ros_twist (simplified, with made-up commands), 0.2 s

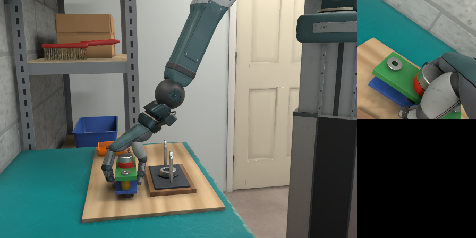R 587 -398 30, 16 11 -98, 60 -80 1, 41, tips 15 18 124, 24 74 125, 6 75 125. Base. Camera 1235 104 350, -86 -47 -21, -48 88 -1

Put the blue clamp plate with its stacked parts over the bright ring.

twist: {linear: {x: 0.000, y: -0.002, z: 0.030}, angular: {x: 0.00, y: 0.00, z: 0.00}}
gripper: {position: 0.026}
thumb: {thumb_x: 0.000, thumb_y: 0.000, thumb_z: 0.000}
index: {index_x: 0.000, index_y: 0.000, index_z: 0.000}
middle: {middle_x: 0.000, middle_y: 0.000, middle_z: 0.000}
cmd_vel: {linear: {x: 0.000, y: 0.000}, angular: {z: 0.00}}
